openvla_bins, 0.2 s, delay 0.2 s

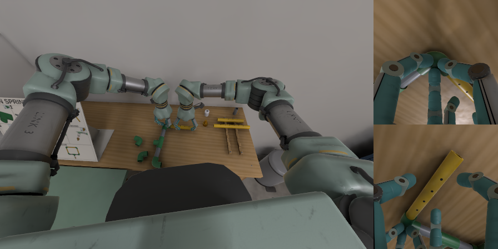R -5 4 700, -1 59 80, -6 80 -59, 66, tips 0 -39 147, 35 21 147, -38 22 147. L -120 -4 709, -1 60 80, 31 -76 57, 9, tips 0 12 145, 16 -4 146, -7 -6 145. Base. Head -7 53. Camera 601, 0 -60 -80

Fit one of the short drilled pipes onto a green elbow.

128 128 128 128 128 128 110 128 128 128 127 127 128 128 128 128 128 128 128 128 128 128 0 128 128 128 128 128 128 128 128 128 128 128 128 128 128
